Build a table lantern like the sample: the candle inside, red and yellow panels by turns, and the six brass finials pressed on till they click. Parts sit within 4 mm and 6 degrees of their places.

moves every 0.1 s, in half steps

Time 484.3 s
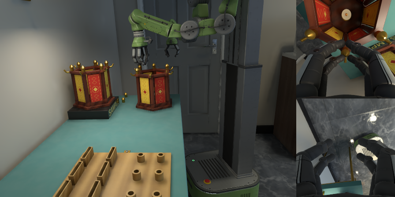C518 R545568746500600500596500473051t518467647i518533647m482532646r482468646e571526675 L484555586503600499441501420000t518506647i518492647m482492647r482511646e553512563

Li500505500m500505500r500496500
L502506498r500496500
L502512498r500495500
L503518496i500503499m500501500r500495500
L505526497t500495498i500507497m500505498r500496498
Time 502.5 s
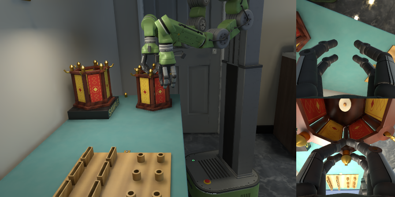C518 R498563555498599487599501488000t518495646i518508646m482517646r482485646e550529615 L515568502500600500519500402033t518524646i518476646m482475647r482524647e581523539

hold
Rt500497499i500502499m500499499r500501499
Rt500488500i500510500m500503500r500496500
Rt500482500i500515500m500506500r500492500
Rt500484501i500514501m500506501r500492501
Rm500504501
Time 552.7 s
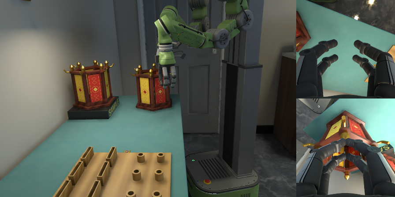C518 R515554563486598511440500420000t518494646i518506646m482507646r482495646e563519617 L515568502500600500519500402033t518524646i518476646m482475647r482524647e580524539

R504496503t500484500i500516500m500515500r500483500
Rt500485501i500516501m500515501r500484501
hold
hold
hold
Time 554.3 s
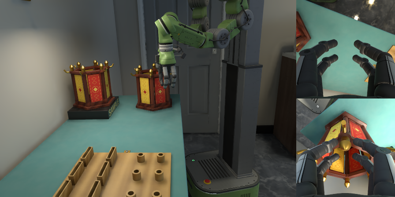C518 R516562563486598511440500420030t518477647i518523647m482523646r482477647e564524618 L515568502500600500519500402033t518524646i518476646m482475647r482524647e581523539

hold
Rt500506500i500495500r500505500
Rt500506500i500495500m500495500r500505500
Rt500506500i500495500m500495500r500505500
Rt500506500i500495500m500495500r500505500
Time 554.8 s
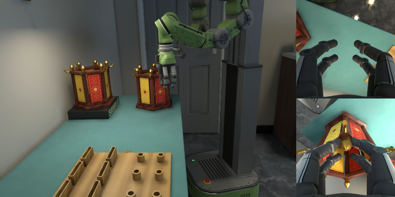C518 R516562563486598511440500420015t518486647i518517647m482516647r482484647e564524618 L515568502500600500519500402033t518524646i518476646m482475647r482524647e581523539

Rt500500499i500499499m500495500r500505500
Rm500495500r500505500
Ri500499499m500495500r500505500
Rm500495500r500505500
Rm500495500r500505500
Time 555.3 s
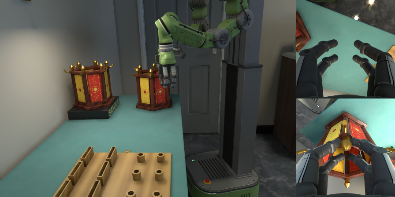C518 R516562563486598511440500420016t518485647i518517647m482509647r482491647e564525618 L515568502500600500519500402033t518524646i518476646m482475647r482524647e581523539

Rm500495500r500505500
Rt500504498i500493498m500495497r500505497
Rt500509497i500487495m500489494r500511494
Rt500512495i500483493m500485491r500515491
hold
Rm500486493
R502496502i500484494
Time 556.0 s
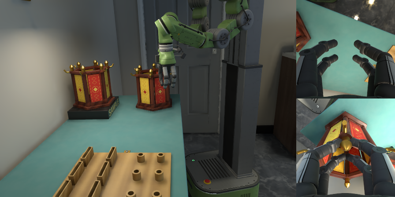C518 R516562563486598511440500420013t518487646i518515646m482505645r482495645e564525618 L515568502500600500519500402033t518524646i518476646m482475647r482524647e581523539

R502494502
R502492502e500488502 Le498502500
Re502490500
hold
hold
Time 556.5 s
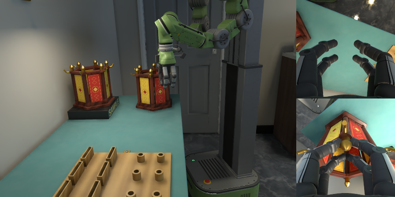C518 R516561563486598511440500420012t518487646i518515646m482505645r482495645e564523618 L515568502500600500519500402033t518524646i518476646m482475647r482524647e580524539

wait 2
R502498502t500508497i500488495m500490495r500510495
R502502502t500505498i500492497m500494497r500507497
Rt500502499i500497499m500498499r500502499
Rt500500499i500501500m500501500r500499500
Rt500499500i500501500
Rt500499500i500502500m500501500r500498500
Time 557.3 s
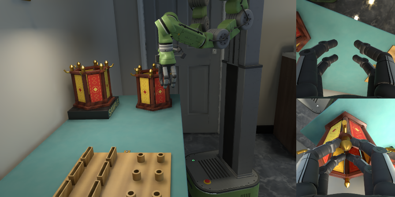C518 R516562563486598511440500420017t518485646i518517647m482507646r482493646e564524618 L515568502500600500519500402033t518524646i518476646m482475647r482524647e580524539

Rt500498500i500502500m500502500r500498500
Rt500494500i500505500m500507500r500493500
Rt500490500i500509500m500515500r500485500
Ri500506500m500514501
Rt500496500i500503500r500490501
Rt500501500m500505501r500495501
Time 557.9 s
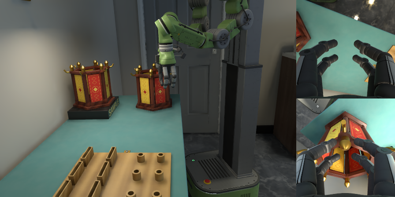C518 R516562563486598511440500420034t518475646i518525647m482521646r482478646e564524618 L515568502500600500519500402033t518524646i518476646m482475647r482524647e580524539

Rt500501500i500499500
R504496503
R504480503m500501500
R502462502
R494448507
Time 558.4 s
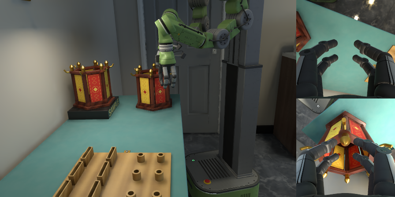C518 R516557563486598511440500420032t518476646i518524647m482524647r482477647e564521618 L515568502500600500519500402033t518524646i518476646m482475647r482524647e580524539

R486444518500504500500t500497500i500503500m500503500r500497500
R465468540500510500500t500492500i500509500m500509500r500491500
R444494564500518500500t500492500r500491500
R426502585500522500500t500494500
R417494597500526500500
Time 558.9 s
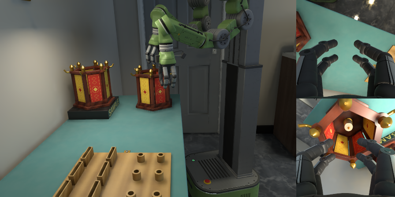C518 R502551577488598512430500428049t518468646i518532647m482532647r482468647e560517622 L515568502500600500519500402033t518524646i518476646m482475647r482524647e580524539

R414486603500526500500
R417484606500528500500
R434494611502530502500
R453514619502534502500
R474548617502534502500
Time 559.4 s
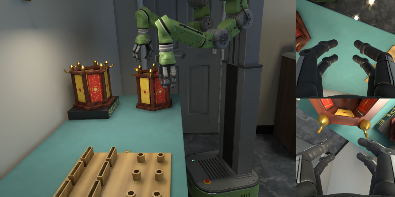C518 R485552606491599515413500450050t518467646i518533647m482533647r482467647e554517630 L515568502500600500519500402033t518524646i518476646m482475647r482524647e581524539

R486572607502534500500
R494582599502532500500
R494576591502530500500
R494556568502522502500
R497534544500514502500
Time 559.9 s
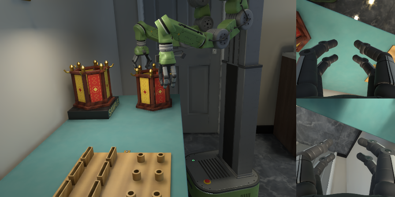C518 R483570628495598517404500473050t518467646i518533647m482533647r482467647e556531638 L515568502500600500519500402033t518524646i518476646m482475647r482524647e581524539

R500514520
R503504507502502500500
hold
hold
hold
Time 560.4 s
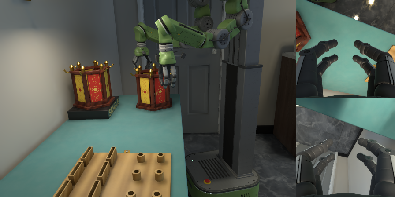C518 R483571629495598518403500475050t518467646i518533647m482533647r482467647e556532639 L515568502500600500519500402033t518524646i518476646m482475647r482524647e581524539

hold
hold
R502498500
hold
hold
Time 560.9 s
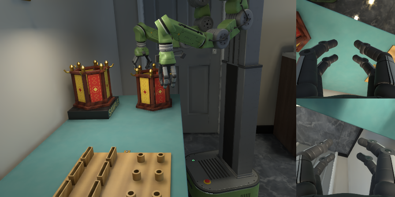C518 R483571629495598518403500475050t518467646i518533647m482533647r482467647e556532639 L515568502500600500519500402033t518524646i518476646m482475647r482524647e580524539

hold
hold
hold
hold
hold
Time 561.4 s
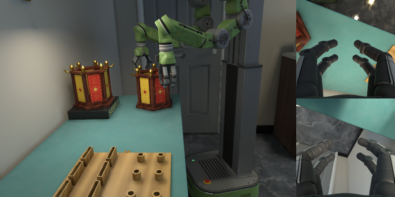C518 R483571629495598518403500475050t518467646i518533647m482533647r482467647e556532639 L515568502500600500519500402033t518524646i518476646m482475647r482524647e581524539

done
